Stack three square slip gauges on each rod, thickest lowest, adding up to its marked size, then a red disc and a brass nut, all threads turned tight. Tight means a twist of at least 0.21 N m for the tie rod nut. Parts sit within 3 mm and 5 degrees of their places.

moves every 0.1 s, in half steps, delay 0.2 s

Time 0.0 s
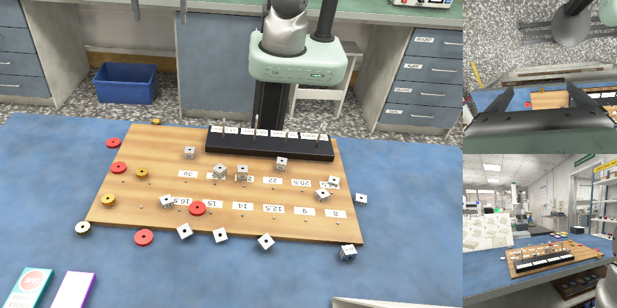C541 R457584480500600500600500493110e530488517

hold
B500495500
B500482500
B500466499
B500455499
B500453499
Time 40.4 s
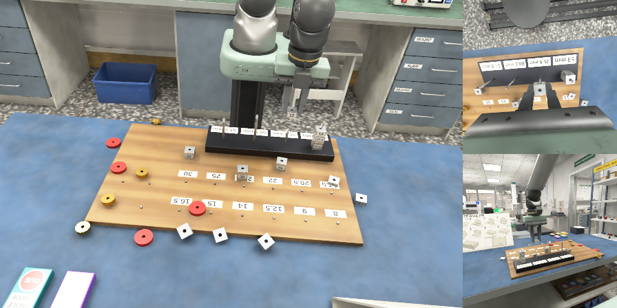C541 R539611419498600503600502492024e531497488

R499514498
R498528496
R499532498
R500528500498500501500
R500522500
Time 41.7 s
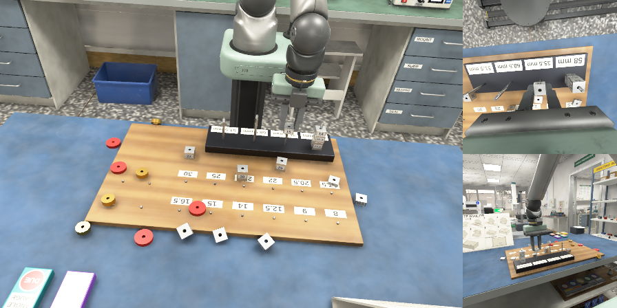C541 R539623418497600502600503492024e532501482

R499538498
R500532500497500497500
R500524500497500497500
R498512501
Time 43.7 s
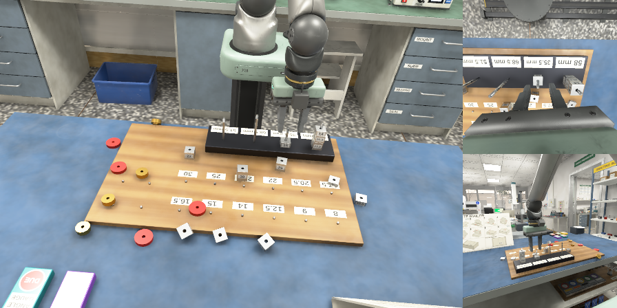C541 R540621417500600499600500506038e530501482

R569504433503440501500
R572522429502436499500
R571532432499436498500
R571536434497438499500
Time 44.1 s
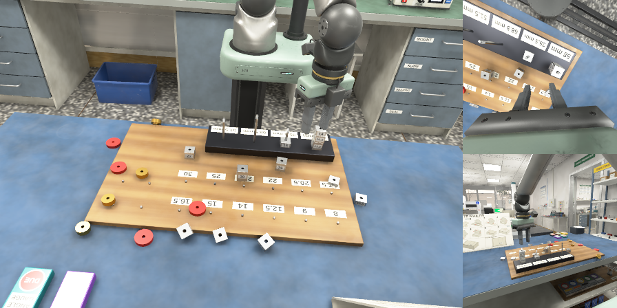C541 R553615405500600500589500546038e532505476

R569538433498440501500
R566542436500446500500
R558548442500452500500
R544552457499462498500
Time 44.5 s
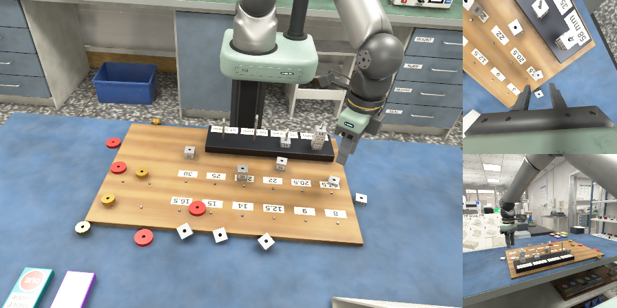C541 R568623390500600500557500582038e536520462

R528550475497474499500
R512538488497488499500
R503526497
R498514501500500500500
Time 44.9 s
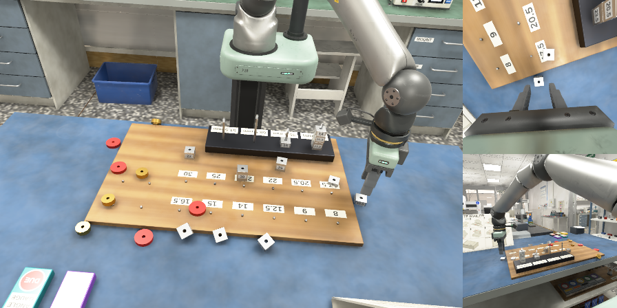C541 R578634380500600500531500595038e541535452

R498504501
hold
hold
R500512500
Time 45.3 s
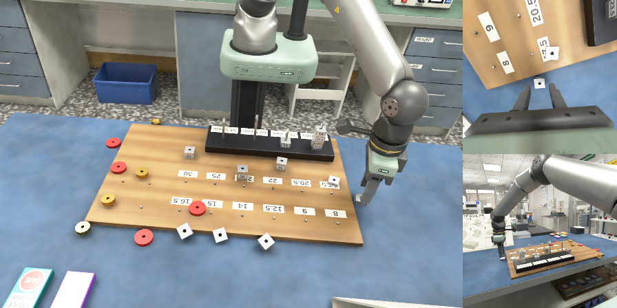C541 R578637380500600500529500596038e542537451

R500526500
R500528500
R500522500
R500512500
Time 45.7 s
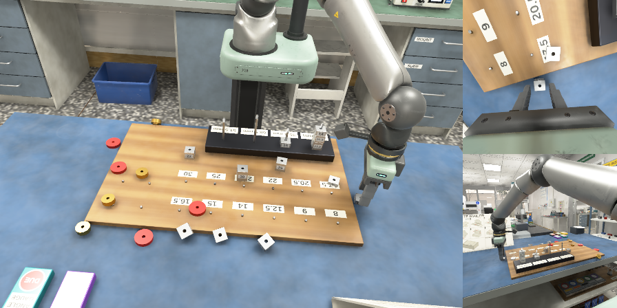C541 R578641380500600500529500596038e542539450

R500504500
hold
hold
R500500500500502500462
hold
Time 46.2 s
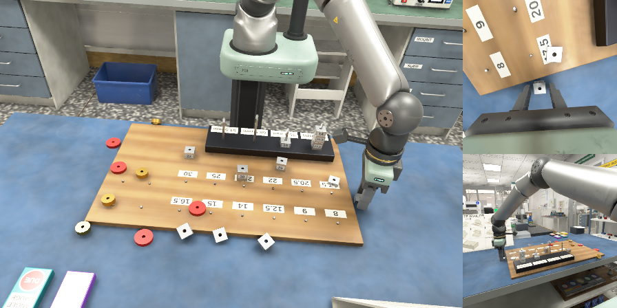C541 R578643380500600500529500596038e542540450

hold
hold
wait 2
R500486500
R495472504500504500500
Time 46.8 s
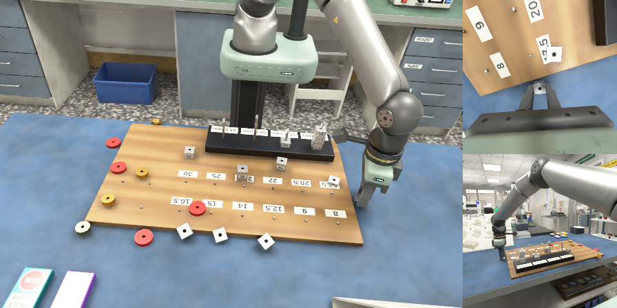C541 R578643380500600500530500595023e542540450

R478458520500518500500
R460452537501534502500
R444446553501550502500
R435448561503564501500
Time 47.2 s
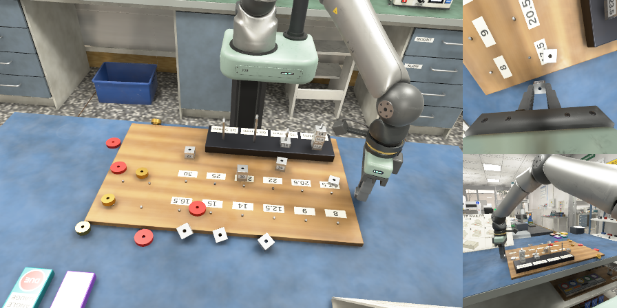C541 R576638381500600500536500593023e541535452

R430448565503572501500
R429450568503576501500
R428452569502576504500
R428456569502574504500
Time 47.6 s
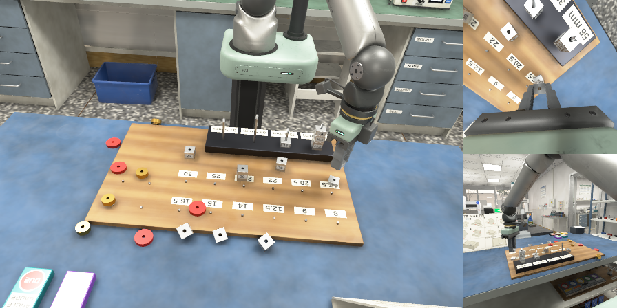C541 R563626394499600501574500568023e536517464

R432462565502568504500
R437472560501558502500
R449496548501542502500
R463516536501530502500
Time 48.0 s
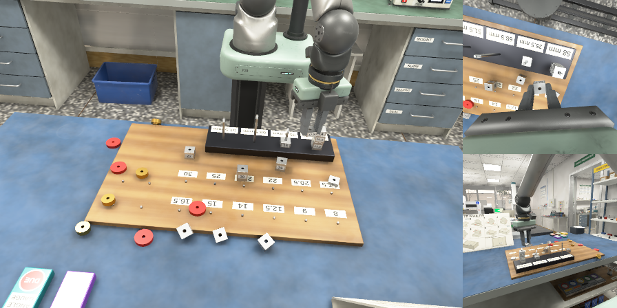C541 R547616409498600502598502518023e533503479

R481524517503518501500
R493522505
hold
R500504500500500500500
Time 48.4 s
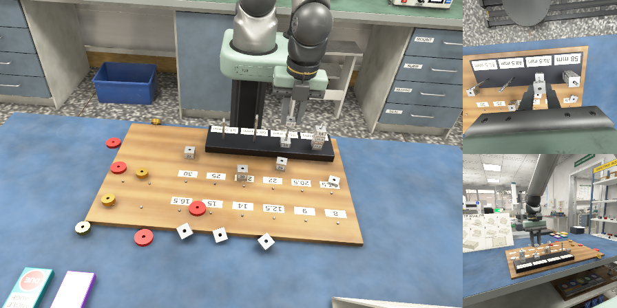C541 R539618417498600503600502493023e531500484

hold
hold
R500508500
R500516500
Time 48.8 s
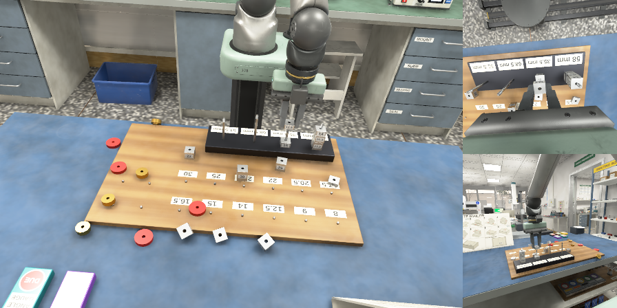C541 R539620417498600503600502492023e531501482

R501518497
R501516497498500501500
R502522499
R499530498497500499500
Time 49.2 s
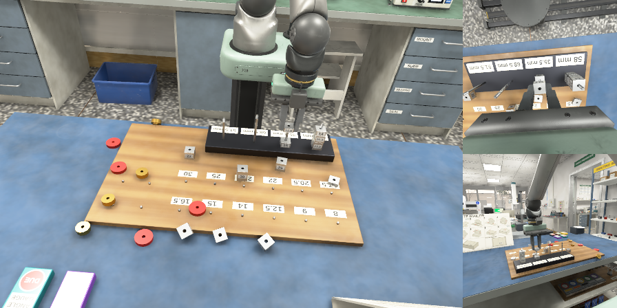C541 R539623417498600503600502493023e531502481

R500530500497500497500
R500524500496500495500
R498514501497500497500
hold
